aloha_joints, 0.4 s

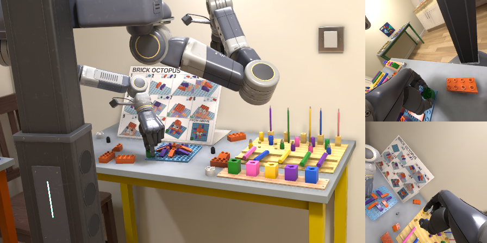R joints 83 70 -55 121 76 -94 16, 398 -320 312, 0 0 -100, 99 17 0, 9, tips 15 30 124, 15 64 126, 6 43 74, -10 40 66, -22 40 59. L joints 7 67 -101 66 112 -67 -90, 369 -64 30, 0 0 -100, 76 65 0, 15, tips 14 -27 124, 15 -68 125, 6 -45 62, -10 -43 56, -22 -42 51. Torso joints 601. Base. Camera -1179 -675 600, 92 29 -27, 28 -96 -7
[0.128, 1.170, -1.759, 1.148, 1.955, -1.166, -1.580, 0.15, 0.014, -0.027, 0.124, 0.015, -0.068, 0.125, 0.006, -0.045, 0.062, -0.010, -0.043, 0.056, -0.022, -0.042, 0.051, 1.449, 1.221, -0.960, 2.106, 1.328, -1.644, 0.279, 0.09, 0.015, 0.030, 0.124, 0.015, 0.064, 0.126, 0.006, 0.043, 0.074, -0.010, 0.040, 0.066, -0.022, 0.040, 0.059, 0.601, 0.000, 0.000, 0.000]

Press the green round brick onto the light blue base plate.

[0.146, 1.165, -1.760, 1.161, 1.946, -1.149, -1.551, 0.00, 0.016, -0.044, 0.119, 0.017, -0.051, 0.120, 0.006, -0.046, 0.062, -0.010, -0.043, 0.056, -0.022, -0.042, 0.050, 1.448, 1.221, -0.960, 2.105, 1.328, -1.644, 0.279, 0.09, 0.015, 0.029, 0.124, 0.015, 0.063, 0.126, 0.006, 0.043, 0.074, -0.010, 0.040, 0.066, -0.021, 0.040, 0.059, 0.601, 0.000, 0.000, 0.000]
